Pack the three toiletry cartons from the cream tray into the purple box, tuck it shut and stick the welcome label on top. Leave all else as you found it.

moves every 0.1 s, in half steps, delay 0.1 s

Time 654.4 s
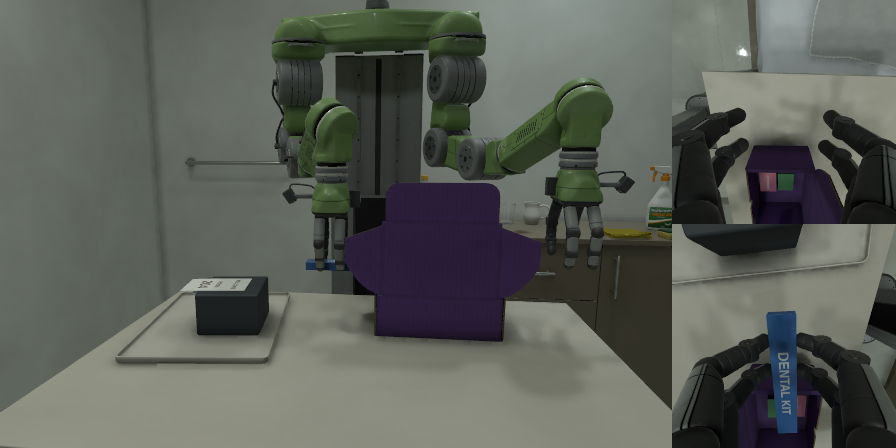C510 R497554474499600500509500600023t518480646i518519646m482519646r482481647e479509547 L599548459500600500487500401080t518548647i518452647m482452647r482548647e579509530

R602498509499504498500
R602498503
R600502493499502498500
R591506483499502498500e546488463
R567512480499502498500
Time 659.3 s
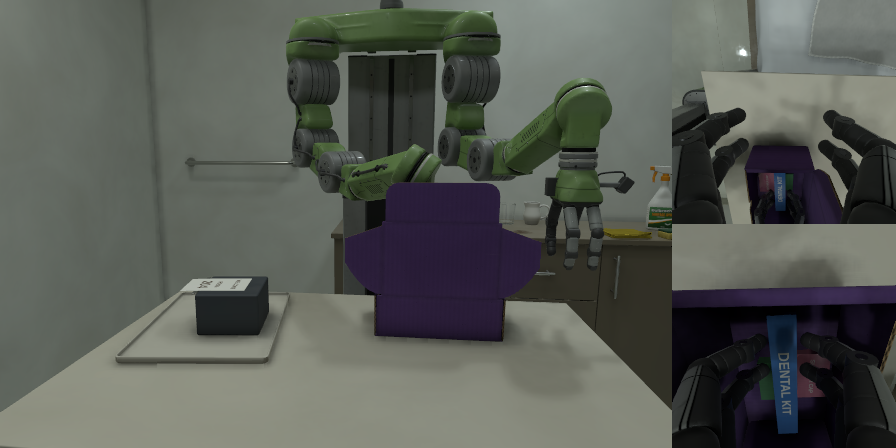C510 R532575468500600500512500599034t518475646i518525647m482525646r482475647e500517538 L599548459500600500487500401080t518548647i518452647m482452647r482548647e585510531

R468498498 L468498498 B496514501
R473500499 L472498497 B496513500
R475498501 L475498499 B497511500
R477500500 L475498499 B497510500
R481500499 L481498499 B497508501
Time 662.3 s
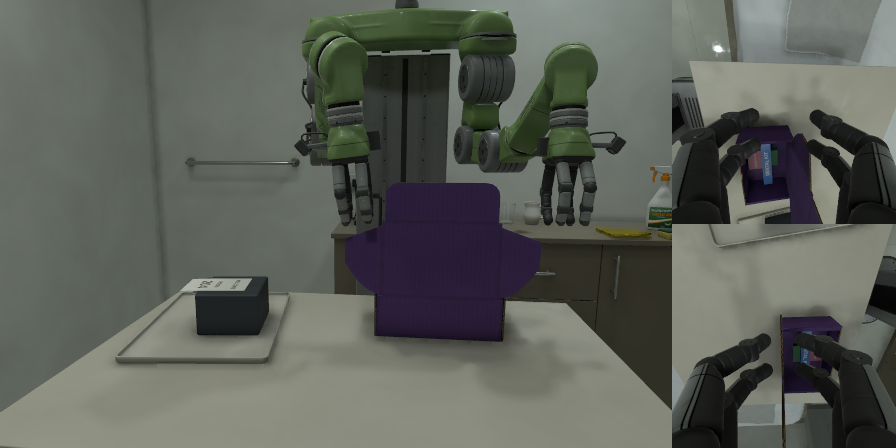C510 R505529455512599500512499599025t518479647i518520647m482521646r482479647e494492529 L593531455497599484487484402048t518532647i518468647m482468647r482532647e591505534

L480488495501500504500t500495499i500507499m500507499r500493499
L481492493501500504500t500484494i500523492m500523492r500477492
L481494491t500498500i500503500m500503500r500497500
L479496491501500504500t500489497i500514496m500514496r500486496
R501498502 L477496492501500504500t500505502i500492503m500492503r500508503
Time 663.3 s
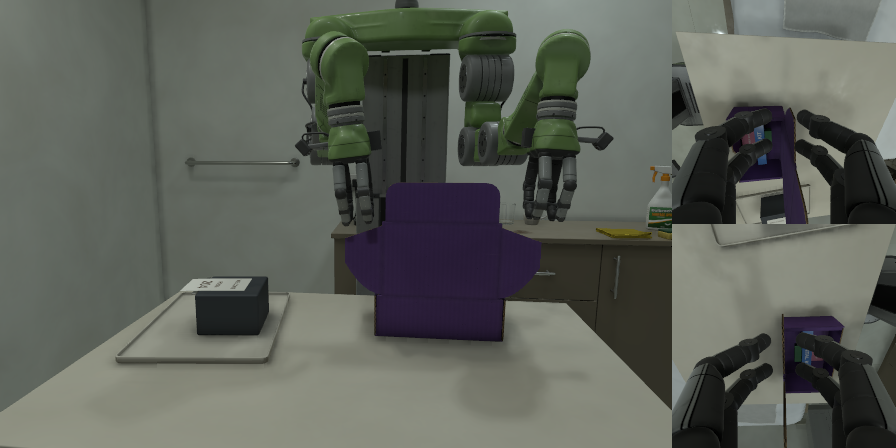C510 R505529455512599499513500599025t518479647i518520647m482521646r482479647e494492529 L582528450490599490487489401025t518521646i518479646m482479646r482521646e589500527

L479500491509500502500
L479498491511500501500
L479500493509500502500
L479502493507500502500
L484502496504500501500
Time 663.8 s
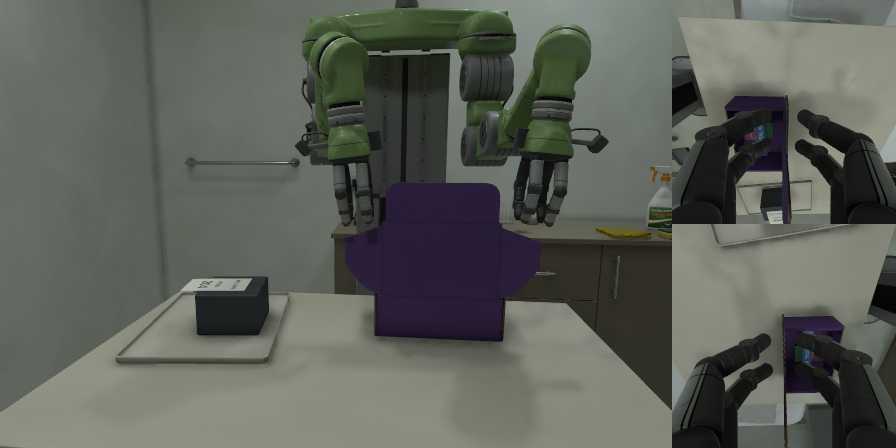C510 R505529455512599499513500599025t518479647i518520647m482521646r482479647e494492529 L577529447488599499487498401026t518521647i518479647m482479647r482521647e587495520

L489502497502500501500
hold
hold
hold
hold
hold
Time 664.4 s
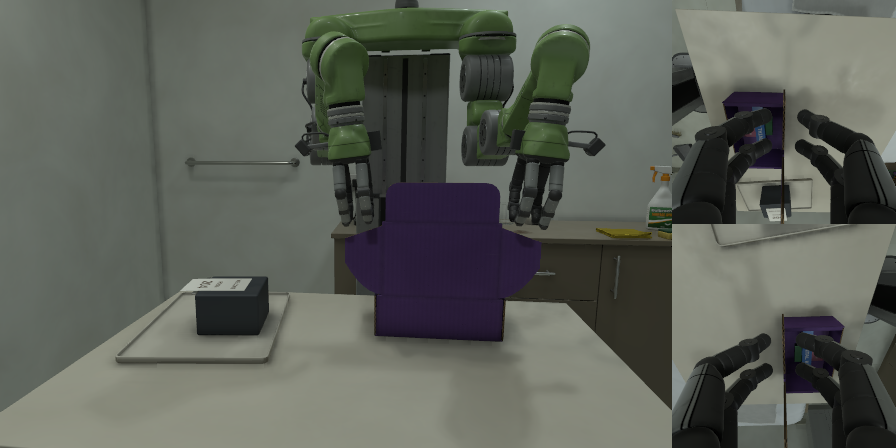C510 R505529455512599499513500599025t518479647i518520647m482521646r482479647e494492529 L575529446488599501487500401026t518521647i518479647m482479647r482521647e586495518

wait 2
R501510504 L499508502
R504522505e501510504 L497520503
R505536505 L495536504
R505544503t500504500i500497500m500498500r500503500 L495544504t500497500i500503500m500503500r500497500
R504538501t500506500i500495500m500495500r500505500 L495538504t500494500i500505500m500505500r500495500
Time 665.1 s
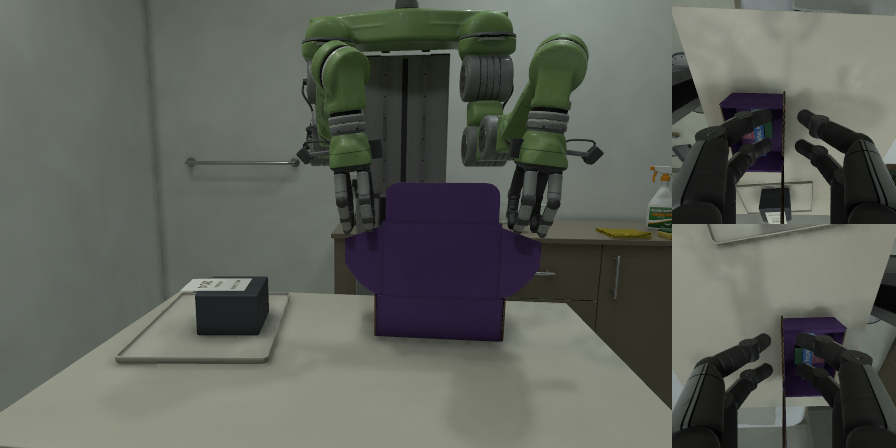C510 R506534455512599499513500599025t518479647i518520647m482521646r482479647e494494530 L574534446488599501487500401026t518521647i518479647m482479647r482521647e586499518

R504524501t500506500i500495500r500505500 L497526503
R501512504t500506500i500495500m500495500r500505500 L499512502t500494500i500505500m500505500r500495500
R499504504t500506500i500495500m500495500r500505500 Lt500494500i500505500m500505500r500495500
Rt500506500i500495500m500495500r500505500 Lt500494500i500505500m500505500r500495500
Rt500506500i500495500m500495500r500505500 Lt500494500i500505500m500505500r500495500
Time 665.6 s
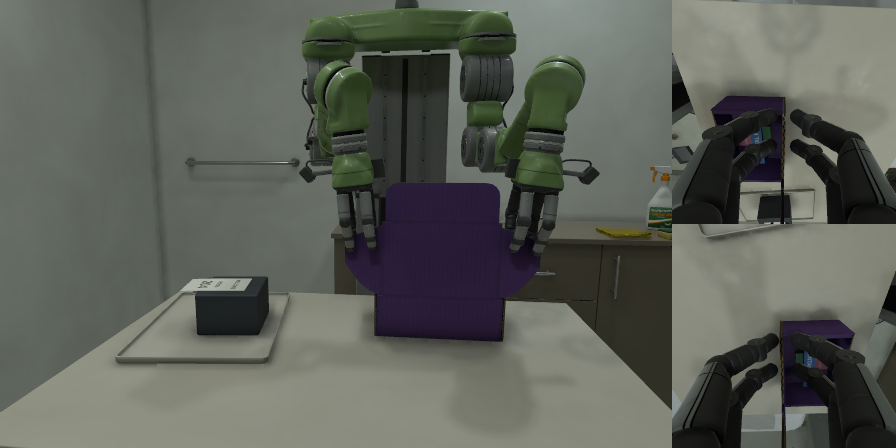C510 R507540455512599499513499599009t518489647i518514647m482514647r482486647e495499531 L573540446488599501487500401011t518512647i518486647m482486647r482514647e586504519

Rt500506500i500495500m500495500r500505500 Lt500494500i500505500m500505500r500495500
Ri500495500m500495500r500506500 Li500505500m500505500r500495500
Rt500501499i500499500m500495500r500506500 Lt500499500i500503500m500501500r500495500
Rt500505497i500494497m500496498r500504498 Lt500496498i500504498m500504498r500497498
R501500502500502500500t500511495i500486493m500489494r500511494 Lt500490495i500512494m500511495r500490495
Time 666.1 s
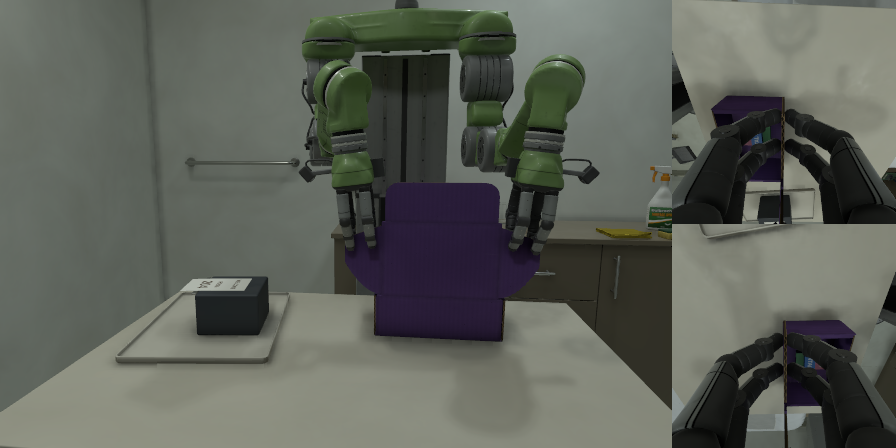C510 R507540455512599499513500599000t518493648i518510648m482509647r482492647e495499531 L573540446488599501487500401000t518507648i518491647m482491647r482508647e586504519

R501498504498506501500t500515493i500480490m500482490r500517490 L500498506500494500500t500486493i500519491m500518491r500484491
R500498508498514501500t500515492i500480489m500481490r500518490 L500498508500486500500t500485492i500520490m500520490r500482491
R501498512500524500500r500517491 L501498510500476500500r500483491e500502506
R504498514500532500500t500514493i500480490 L500498515500468500500m500518491e499502513
R504498514500536500500 L498498515500464500500t500486493e500502516
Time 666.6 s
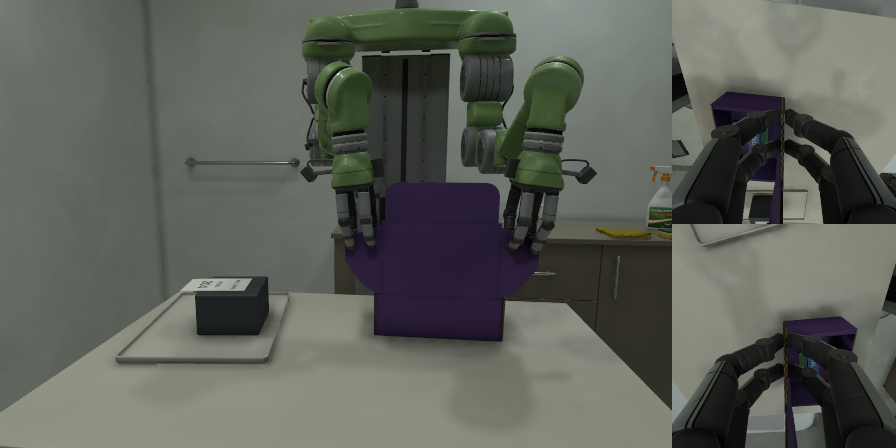C510 R507540456511599497523500597000t518495646i518508646m482508646r482494646e495500532 L573540447488599500497500400000t518505647i518492646m482492646r482506646e586505520

R504498514499536498500 L498498515500464500500e500502515
R506498513499536498500 L497498513500462500500e500500516
R508500512502536499500 L495500514500462500500
R508498512502538499500 L495498514500464500500
R508498512500538500500 L495498514502464499500e497504511
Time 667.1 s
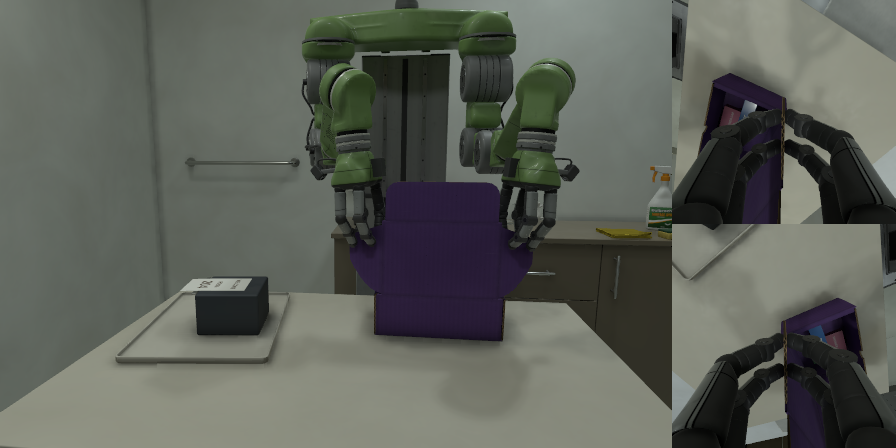C510 R508540459510599493554500584000t518495647i518508646m482508646r482494646e495504536 L573540451489599496532499405000t518505647i518492646m482492646r482506645e586506525

R509498510500536500500 L494498514500464500500e497498513
R509498510500536500500 L494498514500464500500e498498515
R509498512500536500500 L491498513500462500500e497498513
R511498509500536500500 L491498511500462500500
R510500508500536500500 L491500511501464502500
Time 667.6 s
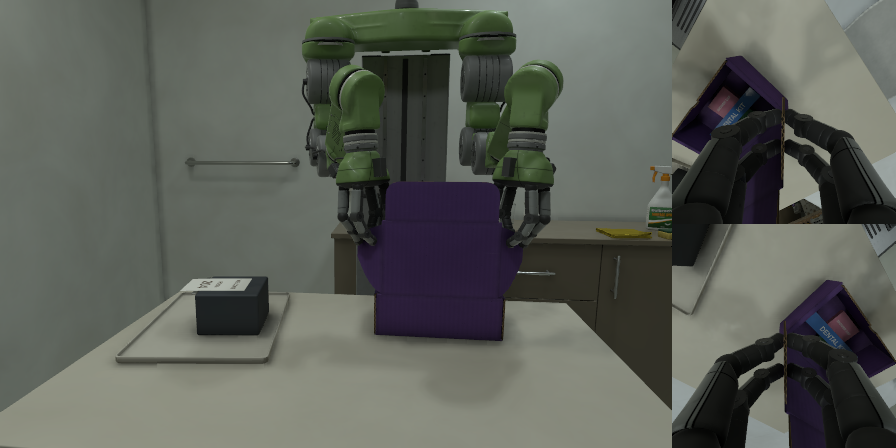C510 R510540461507599490580500561000t518495647i518508646m482508646r482494646e497508538 L571540453491599492562500421000t518505647i518492646m482492646r482506646e585506530

R510500508500536500500e505502505 L491500511501464502500
R512500507500536500500e506498507 L491500511500464500500
R512498507500538500500 L490498509500464500500e493500506
R512498505500538500500 L488498509500464500500e493496506
R512498505499536498500 L488498509500464500500
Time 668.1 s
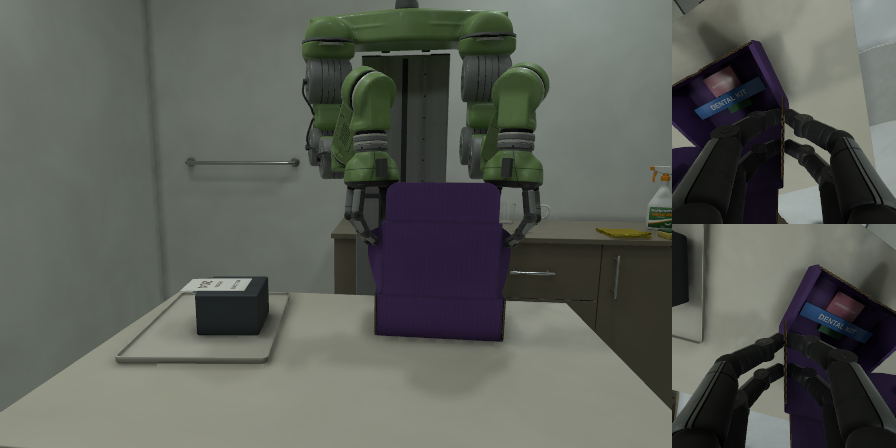C510 R513540463503599488595500530000t518495647i518508646m482508646r482494646e499509540 L569540455493599490585500447000t518505647i518492646m482492646r482506646e584508532

R512498507498536499500e507502504 L488500509498464501500
R512500507494534500500e507504511 L489500511494464502500e496506501
R514502513490532501500 L490502515490468503500
R514504519484530500500 L491506521483470505500r500484492
R511510524475522501500 L495510526477476506500
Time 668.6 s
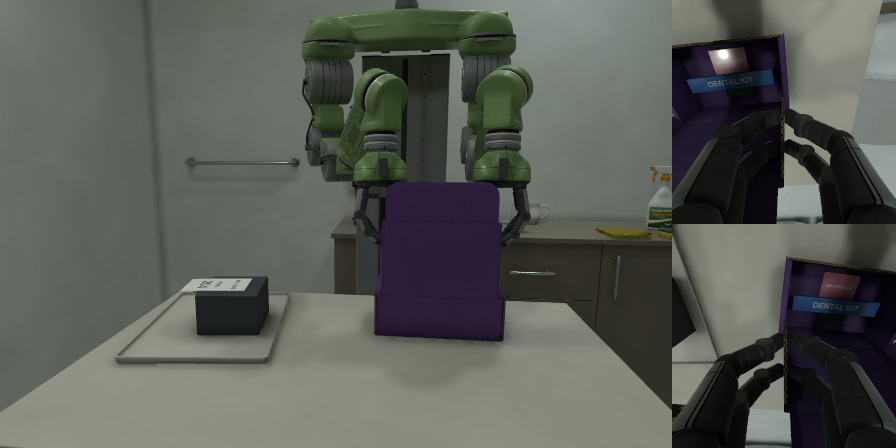C510 R516541464499599484600500497000t518495647i518508646m482507646r482494646e500511543 L566541458497599484597500478000t518505647i518492646m482493646r482506646e583511536

R508514529469516502500 L498514532471484506500
R507518531466508505500 L500518531466492505500
R504520530464504506500 L502520531464498506500
R504522528464500506500 L504522530464500506500
R504524528464500506500 L504524528464500506500
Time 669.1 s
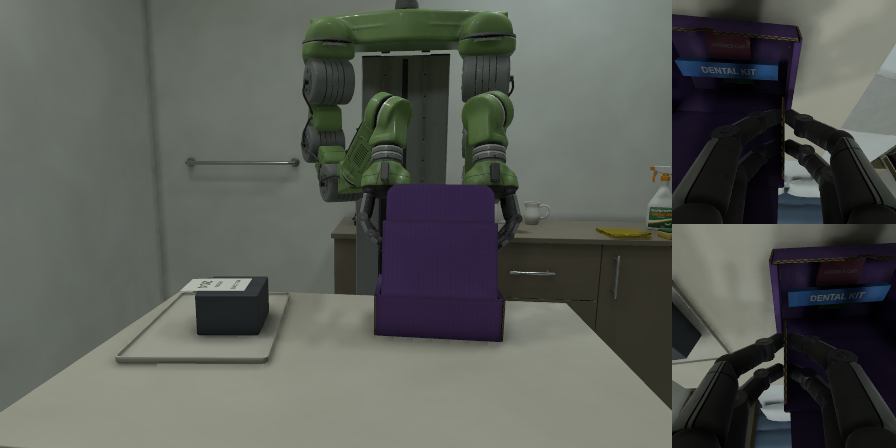C510 R518545471494590457599499484000t518495647i518508646m482508646r482494646e499526560 L566545464495590457600501491000t518505647i518492646m482493646r482506646e586527555

R503526526464500504500 L503526526464500506500
R502528524464500504500 L502528524464500506500
R502530522464500506500 L503530520464500504500
R501530520464500506500r500516492 L503528518464500506500
R502524514472500504500 L502522514470500504500
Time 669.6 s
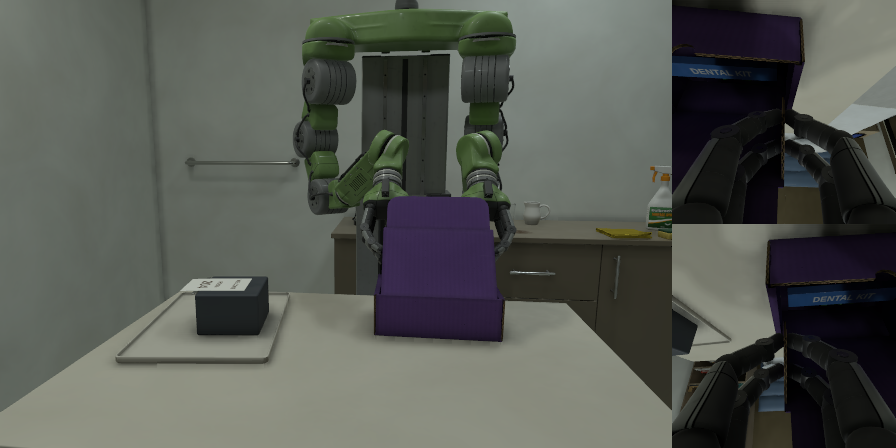C510 R519551476490571430599498485000t518495647i518508646m482508646r482494646e490536582 L567551470492571430600502490000t518505647i518492646m482493646r482506646e594535582

R500518508480500501500e485502523 L501516510480500503500e520506542
R499510504
L500502500496500501500
hold
hold
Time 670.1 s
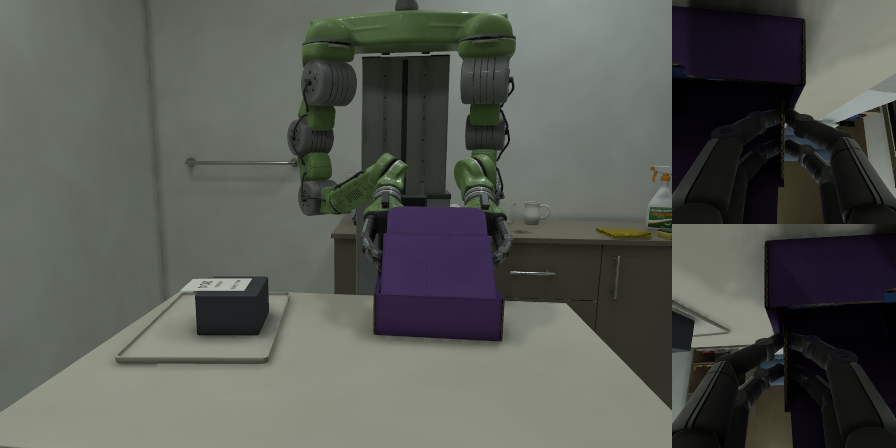C510 R519554478490559420599497485000t518495647i518508646m482508646r482494646e484538590 L567555472490559420599503490000t518505647i518492646m482493646r482506646e599536592

Lt500489495i500515493m500514494r500488495
R500500500 Lt500496498i500505498m500505498r500496498
Lt500501500i500499500m500499500r500501500
Lt500501500i500499500r500501500
Lt500501500i500498500m500499500r500501500
Lt500501500i500498500m500498500r500502500
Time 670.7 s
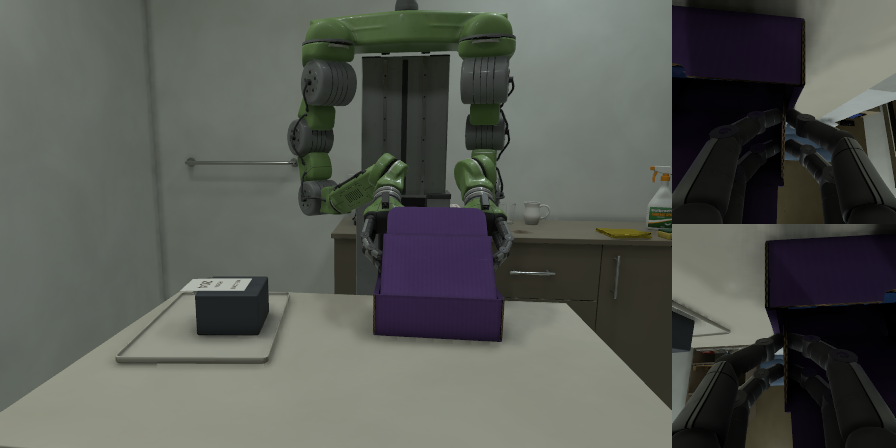C510 R519555478490559420599497485000t518495647i518508646m482508646r482494646e484538590 L567555472490559420599503490001t518508647i518491647m482491647r482508646e599536593

Lt500506499i500494500m500494500r500506500
Lt500508499m500494500r500507500
Lt500507499m500496500r500505500
Lt500503500
Lt500499500
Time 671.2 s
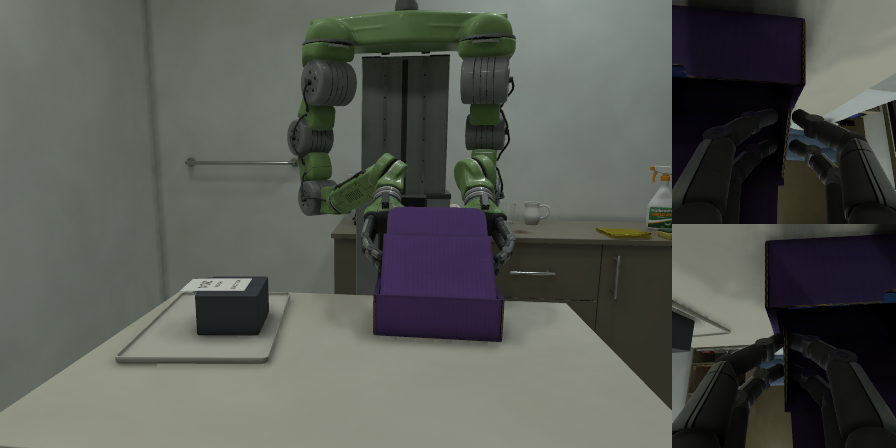C510 R519555478490559420599497485000t518495647i518508646m482508646r482494646e485538590 L567555472490559420599503490014t518515647i518486647m482485647r482514646e599536593

hold
hold
L499496504
L501490512
L505482526
L509474539500502500500
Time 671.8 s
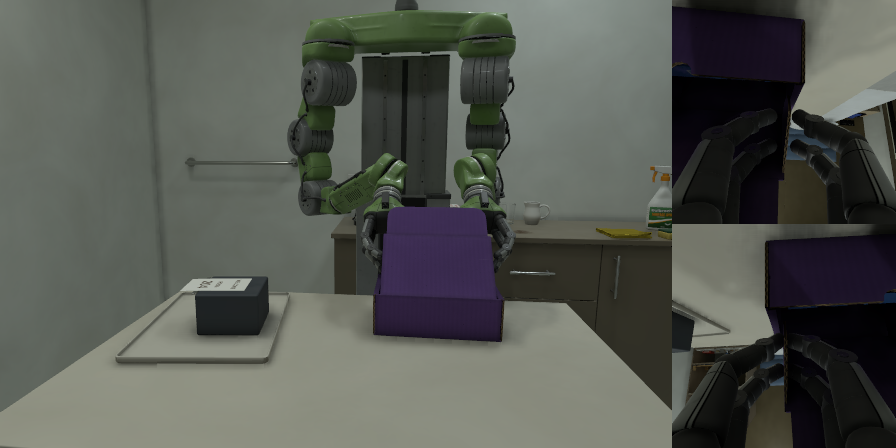C510 R519555478490559420599497485000t518495647i518508646m482508646r482494646e484538590 L567554473490559420599503490015t518515646i518485647m482485647r482515646e599536593

L518466545
L534466542499498498500t500503500i500497500m500497500r500503500
L563474524501490489500t500509500i500492500m500491500r500509500
L583484500504482482500t500514500i500486500m500486500r500514500
L578488466512478476500t500516500i500483500m500483500r500517500
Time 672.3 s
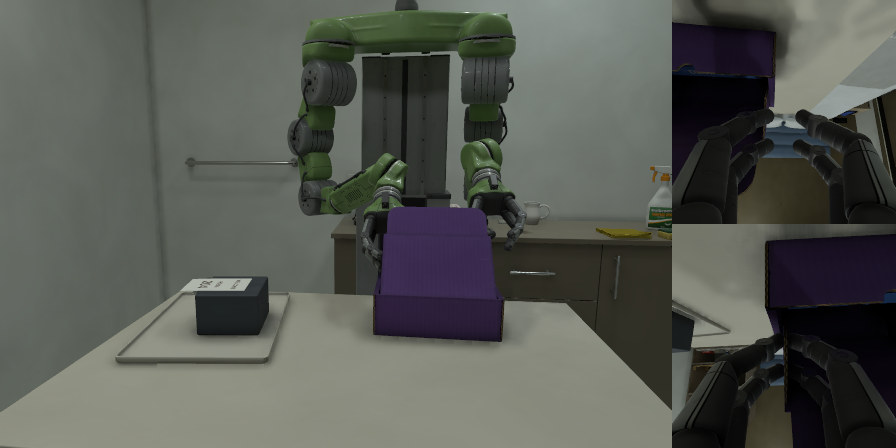C510 R519555478490559420599497485000t518495647i518508646m482508646r482494646e485538590 L578546483496559420600498494026t518521647i518480647m482479647r482520646e600531604

L559488436522480473500t500517500i500482500m500482500r500518500
L529486409531490475500t500517500i500482500m500482500r500518500
L500484392536500482500t500517500i500482500m500482500r500518500
L474480391539508489500t500516500i500482500m500482500r500518500
L460482399538516496500t500511500
